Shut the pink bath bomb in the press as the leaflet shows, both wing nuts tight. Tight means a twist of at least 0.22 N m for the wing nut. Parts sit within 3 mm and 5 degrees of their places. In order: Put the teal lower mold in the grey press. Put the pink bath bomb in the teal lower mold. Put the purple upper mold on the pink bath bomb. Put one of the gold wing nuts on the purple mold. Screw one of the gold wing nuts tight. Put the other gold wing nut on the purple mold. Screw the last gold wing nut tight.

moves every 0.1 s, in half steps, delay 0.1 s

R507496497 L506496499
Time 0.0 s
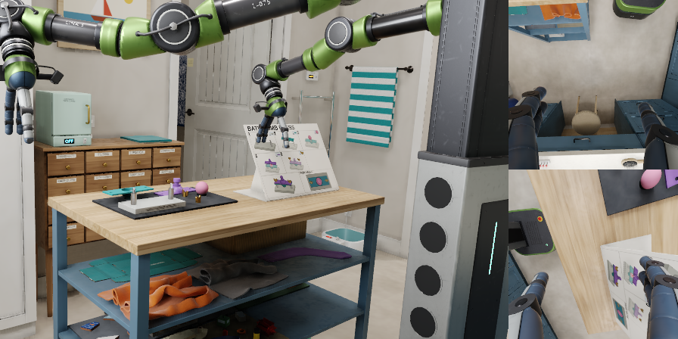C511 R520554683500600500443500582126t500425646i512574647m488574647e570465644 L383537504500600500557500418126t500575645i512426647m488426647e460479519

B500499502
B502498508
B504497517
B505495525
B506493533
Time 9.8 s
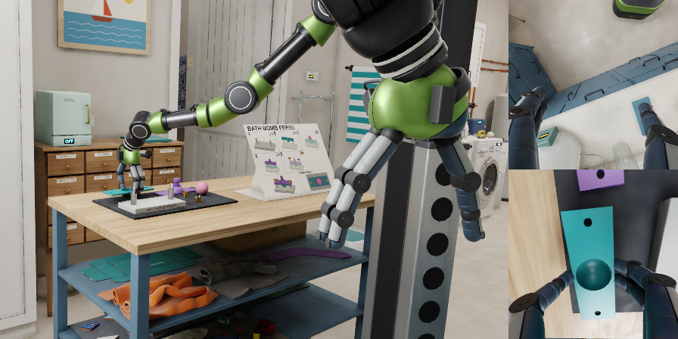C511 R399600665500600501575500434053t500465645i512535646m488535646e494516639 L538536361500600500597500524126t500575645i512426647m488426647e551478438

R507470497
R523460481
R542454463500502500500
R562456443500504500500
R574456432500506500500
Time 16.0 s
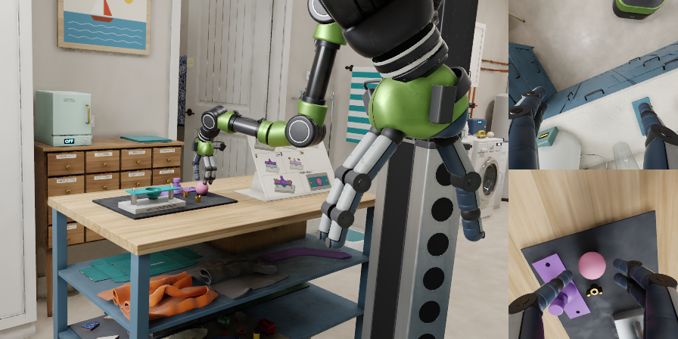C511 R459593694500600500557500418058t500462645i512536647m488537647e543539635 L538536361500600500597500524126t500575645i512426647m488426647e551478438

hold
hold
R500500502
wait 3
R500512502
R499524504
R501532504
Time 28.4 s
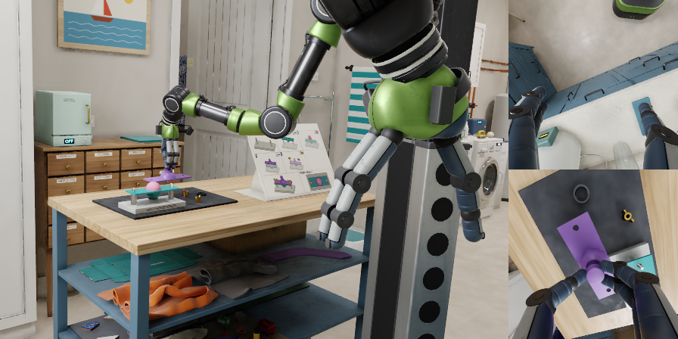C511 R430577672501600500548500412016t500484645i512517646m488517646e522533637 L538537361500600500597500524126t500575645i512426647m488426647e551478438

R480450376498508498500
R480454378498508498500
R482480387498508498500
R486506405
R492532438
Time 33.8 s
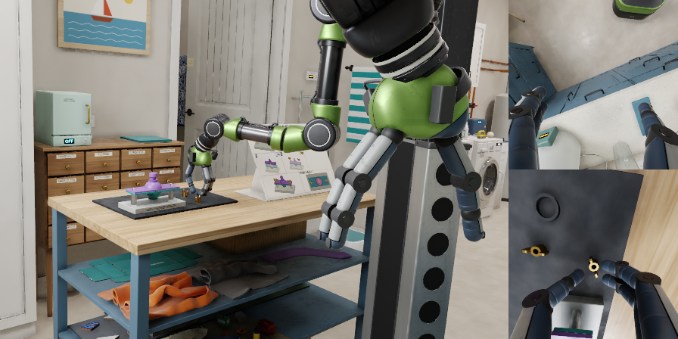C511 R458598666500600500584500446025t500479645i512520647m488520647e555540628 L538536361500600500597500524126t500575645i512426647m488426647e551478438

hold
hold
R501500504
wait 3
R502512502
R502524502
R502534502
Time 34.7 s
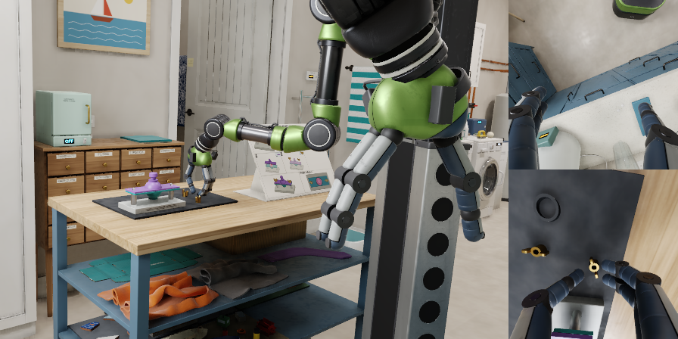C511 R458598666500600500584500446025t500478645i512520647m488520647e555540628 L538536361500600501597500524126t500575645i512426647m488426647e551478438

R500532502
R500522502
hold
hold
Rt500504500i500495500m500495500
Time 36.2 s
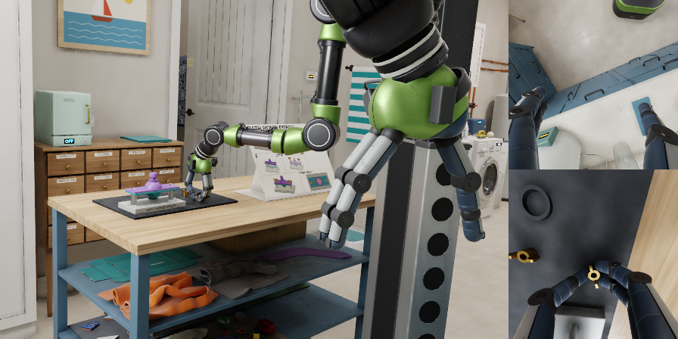C511 R458604666500600500584500446009t500486645i512511646m488512647e554540628 L538536361500600500597500524126t500575645i512426647m488426647e551478438

Rm500493497
hold
hold
R500484502
R493468497500498500500
R477448486500494500500
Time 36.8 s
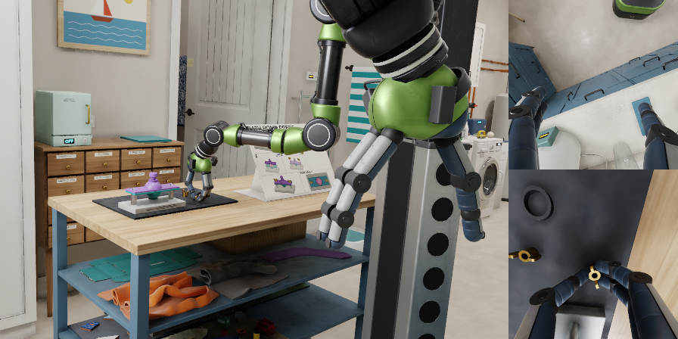C511 R458602666500600500584500446008t500487645i512511646m488512647e554540628 L538536361500600500597500524126t500575645i512426647m488426647e551478438

R456436472500488498500
R437428459500484498500
R423424452498482498500
R423430450498482498500
R428440453498482498500
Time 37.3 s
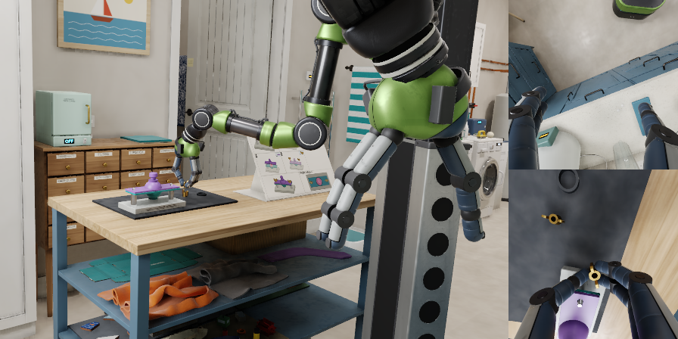C511 R446589658501600500589499455008t500487645i512511646m488512647e547540630 L538536361500600500597500524126t500575645i512426647m488426647e551478438

R446468464498486498500
R465494476
R484508491
hold
hold
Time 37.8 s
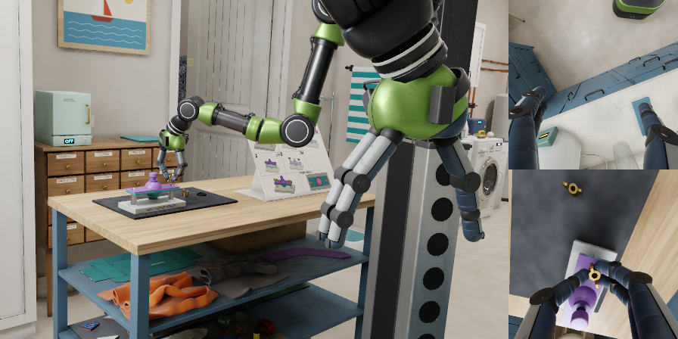C511 R437584652502600499592498462008t500487645i512511646m488512647e537538631 L538537361500600500597500524126t500575645i512426647m488426647e551478438

R502500502
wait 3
R500500502
R500504502
R500506502
R500508502
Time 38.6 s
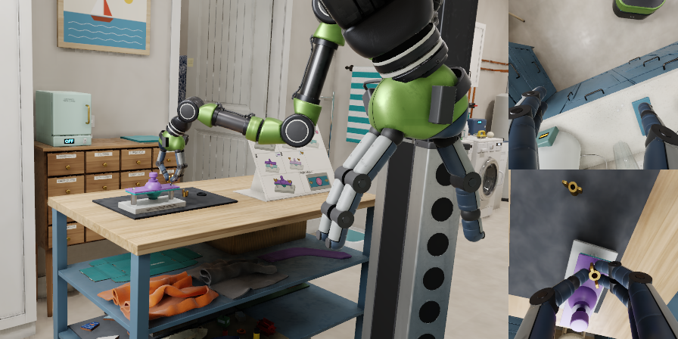C511 R437585652502600499592498462008t500487645i512511646m488512647e537538631 L538536361500600500597500524126t500575645i512426647m488426647e551478438

R501508504
R503510504
R503508504
hold
hold
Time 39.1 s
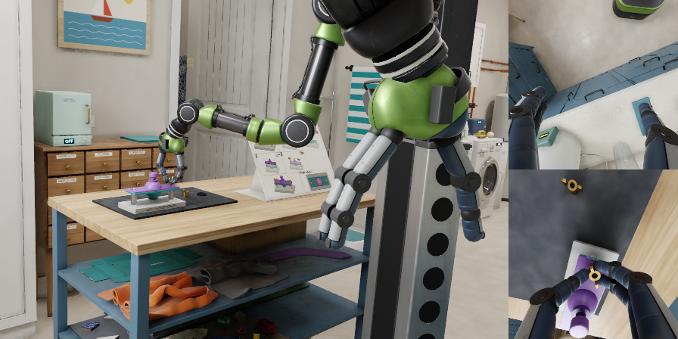C511 R437586652502600499592498462008t500487645i512511646m488512647e537538631 L538536361500600500597500524126t500575645i512426647m488426647e551478438

R502502502500516500500
R503500504500532500500
R503500504500544500500
R503500504500550500500
R503500504500550500500
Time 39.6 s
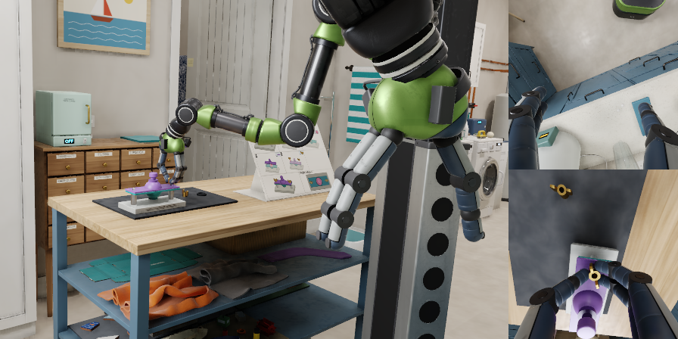C511 R437586652501600499584498446008t500487645i512511646m488512647e536538631 L538537361500600500597500524126t500575645i512426647m488426647e551478438

R503500504500550500500
R503500504500550500500
R503500504500550500500
R503500504500550500500
R503500504500550500500
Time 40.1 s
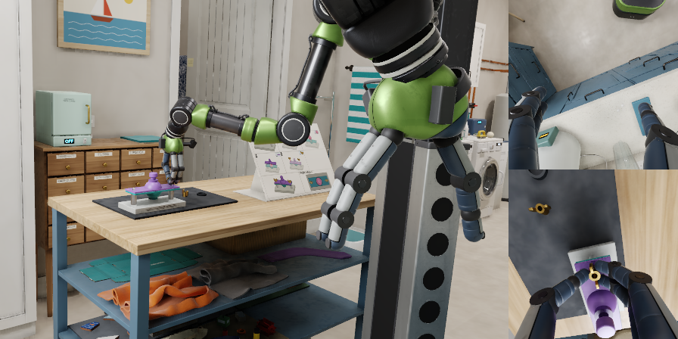C511 R437586652501600498558498419008t500487645i512511646m488512647e533538631 L538537361500600500597500524126t500575645i512426647m488426647e551478438

R503500504500550500500
R503500504500550500500
R503500504502550500500
R503500504502546500500t500506498i500497499m500494498
R503500504500532500500t500502499i500499499m500498499
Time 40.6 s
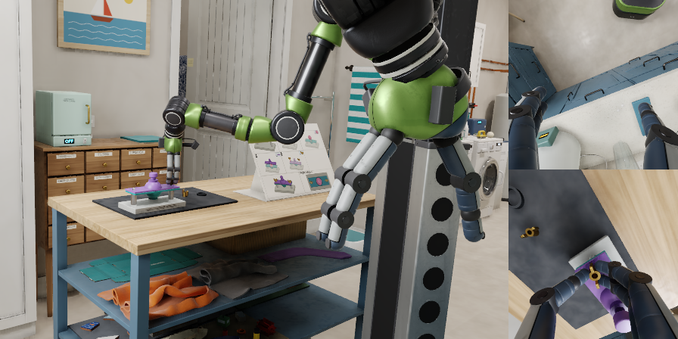C511 R437586652499600499521499402008t500487645i512511646m488512647e527536630 L538537361500600501597500524126t500575645i512426647m488426647e551478438

Rt500499500i500501500m500501500
Rt500497500i500502500m500502500
R502500502500502498500t500496500i500503500m500503500
Rt500495500i500504500m500503500
Rt500494500i500508500m500507499
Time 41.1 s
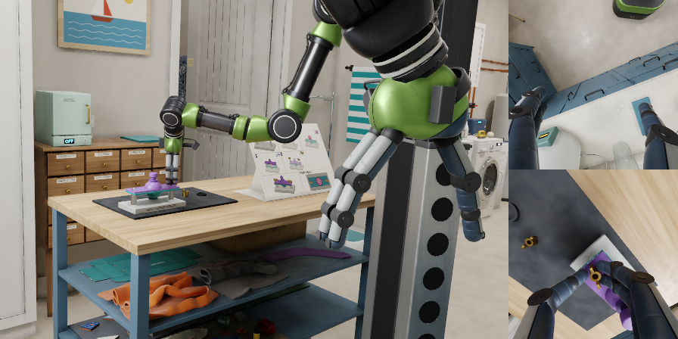C511 R437586652500600498514498401014t500484645i512513646m488516647e526536630 L538536361500600500597500524126t500575645i512426647m488426647e551478438

hold
Rt500497500m500504500
hold
R500498502500498502500t500497500i500503500m500502500
R501494496502490502500t500497500i500503500m500502500
R502490489502480500500
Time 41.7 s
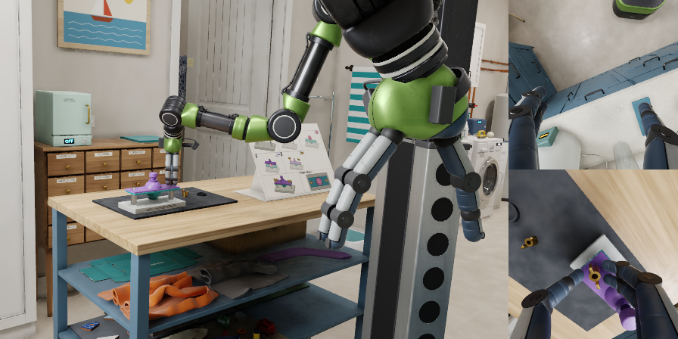C511 R437586652500600499514499401028t500477645i512522646m488522647e526536630 L538536361500600500597500524126t500575645i512426647m488426647e551478438

R504486489502470500500
R505484495502468500500
R506490499502476500500
hold
hold
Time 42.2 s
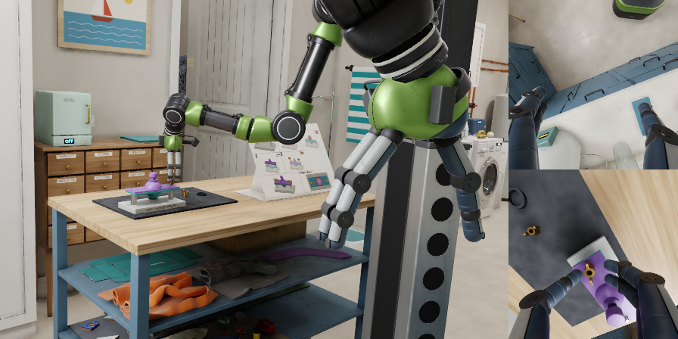C511 R438584650500600500532500405031t500476645i512523647m488523647e529537630 L538537361500600501597500524126t500575645i512426647m488426647e551478438

hold
hold
R513498502498500502500
R526498499
R533500493498498500500
R532500486
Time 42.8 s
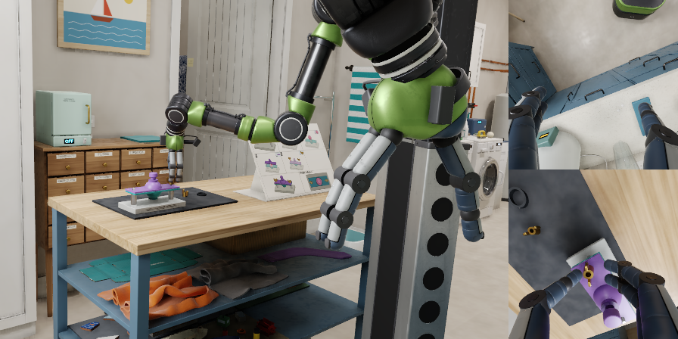C511 R439584650500600500533500406031t500475645i512523647m488523647e532537629 L537537361500600501597500524126t500575645i512426647m488426647e551478438

R522500475500498500500
R512502469
R500502467500498500500
R488500470t500504499
R477498478
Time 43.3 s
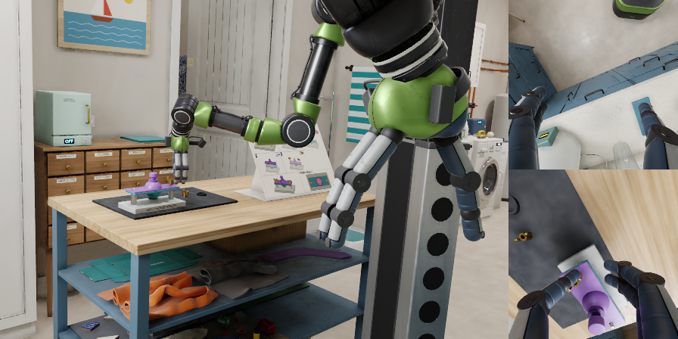C511 R443584645500600500534500406034t500473646i512523647m488523647e536538628 L538536361500600500597500524126t500575645i512426647m488426647e551478438

R467498486498498500500t500505499
R463500499t500502500
R465500509498496500500
R472500522
R482500532t500497501
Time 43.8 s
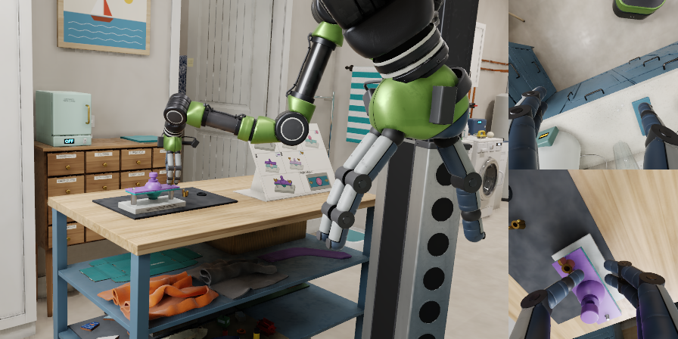C511 R438584642500600500535500406027t500479645i512523647m488523647e530537628 L538537361500600501597500524126t500575645i512426647m488426647e551478438

R493500538500498502500t500496501
R506500540t500495501
R517502535500498500500t500494502
R528502529500498500500t500493502
R534502518500498500500
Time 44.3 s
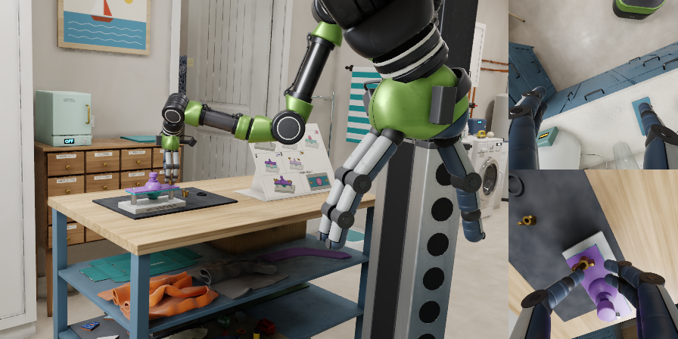C511 R436584648500600500537500407028t500478645i512523647m488523647e529536629 L538537361500600501597500524126t500575645i512426647m488426647e551479438

R538500505500498500500t500496501
R537500493
R531500482500498500500t500501499
R519500474
R508500468500498500500t500504499
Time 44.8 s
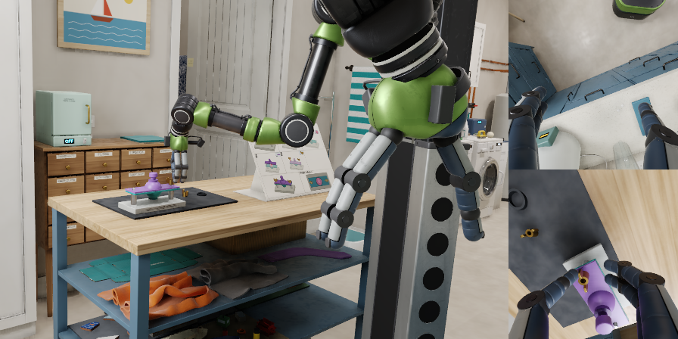C511 R443584649500600500538500408036t500470647i512523647m488523647e536538629 L538536361500600500597500524126t500575645i512426647m488426647e551478438

R494500471t500506499
R484500472500498500500t500507499
R471500479t500508498
R461500487498496500500
R462500503t500503499
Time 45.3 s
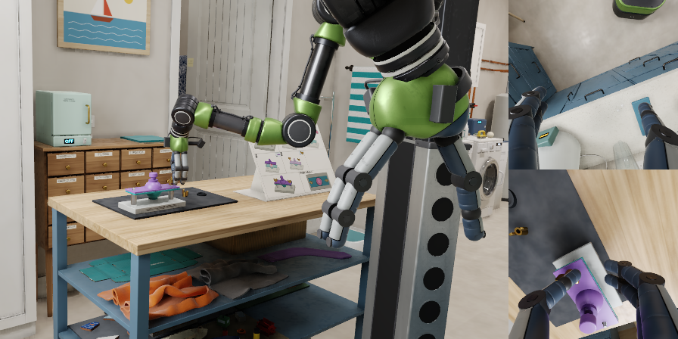C511 R441584642500600501539501408030t500476645i512523647m488523647e533538628 L538536361500600500597500524126t500575645i512426647m488426647e551478438

R466500515
R477498527t500498501
R486500535500496500500t500496501
R499500539t500495502
R509500537t500494502
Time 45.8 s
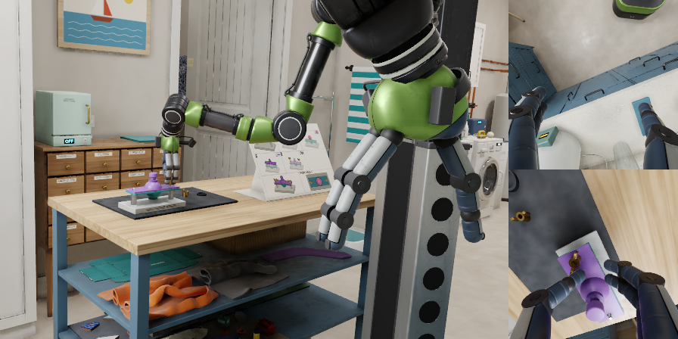C511 R436584645500600500541500409026t500481644i512523647m488523647e529536628 L538537361500600501597500524126t500575645i512426647m488426647e551478438

R520500531t500493502
R529502525500498500500t500493502
R537502513t500494501
R539500501500498500500
R535500489t500499500
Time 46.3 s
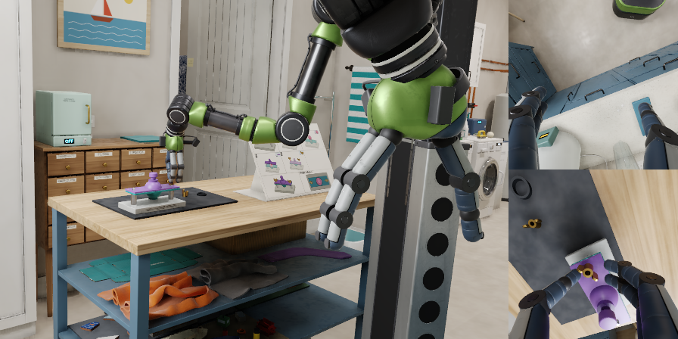C511 R439584650500600500543500410034t500473646i512523647m488523647e533537629 L537537361500600501597500524126t500575645i512426647m488426647e551479438

R528500478500498500500t500502500
R515500471
R504500467t500505499
R490500469498498500500t500507498
R479500474t500508498
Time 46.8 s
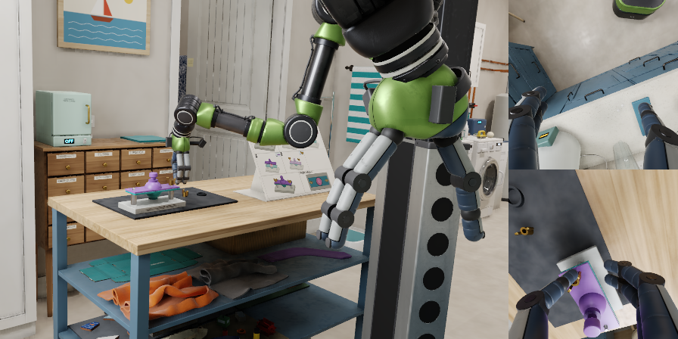C511 R444584646500600501543501410037t500469647i512523647m488523647e538538628 L538536361500600500597500524126t500575645i512426647m488426647e551478438

R466500482t500508498
R462500495500496500500t500504499
R465500507
R471500520t500499501
R481500530t500497501
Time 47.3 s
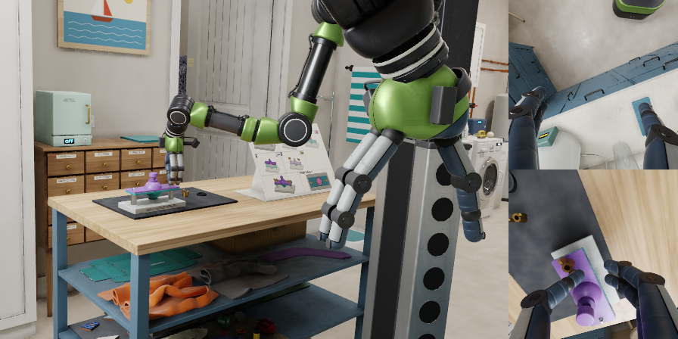C511 R438584642500600500545500411026t500480644i512523647m488523647e531537628 L537537361500600501597500524126t500575645i512426647m488426647e551478438

R491500538498498500500t500496502
R503500538t500494502
R513500536500498500500t500493502
R526502528500498500500t500492502
R534502520500498500500t500493501
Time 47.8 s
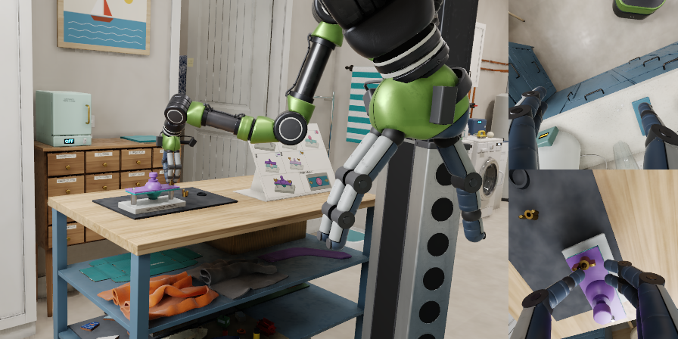C511 R436584648500600500546500411028t500479645i512523647m488523647e530537629 L538537361500600501597500524126t500575645i512426647m488426647e551479438

R538502507500498500500
R538500497
R531500484500498500500t500501500
R522500475t500503500
R510500469500498500500t500505499
